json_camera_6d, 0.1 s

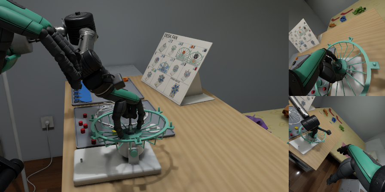R -168 -19 405, 1 94 34, 92 -14 36, 96, tips 15 -12 123, 21 106 124, 4 106 125, -13 107 122, -28 104 102. L -40 90 727, 6 95 32, -74 26 -63, 31, tips 16 -15 124, 16 -79 125, 6 -45 63, -10 -42 56, -22 -42 51. Base. Camera 442, -1 -94 -34
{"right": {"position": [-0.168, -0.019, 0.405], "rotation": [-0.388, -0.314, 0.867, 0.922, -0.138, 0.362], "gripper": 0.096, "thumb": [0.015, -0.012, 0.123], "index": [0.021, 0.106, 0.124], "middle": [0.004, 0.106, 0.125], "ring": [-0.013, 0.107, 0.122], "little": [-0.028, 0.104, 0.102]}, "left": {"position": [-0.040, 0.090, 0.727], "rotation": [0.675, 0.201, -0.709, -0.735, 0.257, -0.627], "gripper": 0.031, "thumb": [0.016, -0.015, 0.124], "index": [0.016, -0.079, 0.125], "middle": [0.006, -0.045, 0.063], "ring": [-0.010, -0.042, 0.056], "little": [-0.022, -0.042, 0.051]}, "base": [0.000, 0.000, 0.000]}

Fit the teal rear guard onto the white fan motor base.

{"right": {"position": [-0.168, -0.019, 0.405], "rotation": [-0.388, -0.314, 0.867, 0.922, -0.138, 0.362], "gripper": 0.096, "thumb": [0.015, -0.012, 0.123], "index": [0.021, 0.106, 0.124], "middle": [0.004, 0.106, 0.125], "ring": [-0.013, 0.107, 0.122], "little": [-0.028, 0.104, 0.102]}, "left": {"position": [-0.040, 0.092, 0.728], "rotation": [0.675, 0.201, -0.710, -0.735, 0.257, -0.627], "gripper": 0.017, "thumb": [0.016, -0.026, 0.123], "index": [0.016, -0.070, 0.124], "middle": [0.006, -0.044, 0.063], "ring": [-0.011, -0.042, 0.057], "little": [-0.021, -0.042, 0.051]}, "base": [0.000, 0.000, 0.000]}
